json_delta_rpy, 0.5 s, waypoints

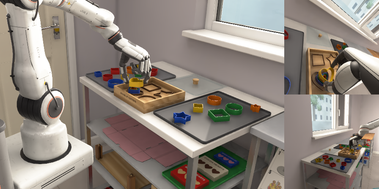R 517 -23 937, 2 -2 -100, 61 -80 3, 36, tips 22 27 177, 22 108 178, 9 61 104, -14 57 93, -30 55 83. Base. Camera -435 -804 1391, 72 57 -39, 63 -78 3

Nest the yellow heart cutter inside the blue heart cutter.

{"arm": {"position": {"x": 0.0, "y": 7.0, "z": -7.5}, "rotation": {"roll": 0.6, "pitch": 0.7, "yaw": -1.5}, "grip": 0.25, "thumb": {"thumb_x": 0.3, "thumb_y": 1.3, "thumb_z": -0.1}, "index": {"index_x": 0.2, "index_y": -2.0, "index_z": -0.2}, "middle": {"middle_x": 0.0, "middle_y": 0.1, "middle_z": -0.3}, "ring": {"ring_x": -0.1, "ring_y": -0.1, "ring_z": 0.1}, "little": {"little_x": 0.5, "little_y": 0.6, "little_z": -0.4}}, "base": {"forward": -0.1, "left": 0.1, "turn_left": 0.0}}
